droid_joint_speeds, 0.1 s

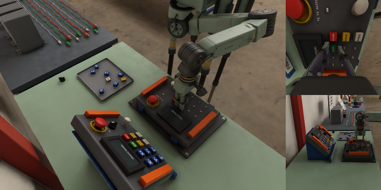R joints -105 108 80 117 70 90 -102, 531 285 77, 0 1 -100, -100 3 0, 24. Torso joints 572. Base. Camera 962 545 716, -41 -49 -77, -74 67 -3

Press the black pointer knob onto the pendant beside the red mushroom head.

[0.06, 0.13, -0.26, -0.12, -0.23, 0.21, 0.14, 0.80, -0.003, 0.000, 0.000, 0.00]
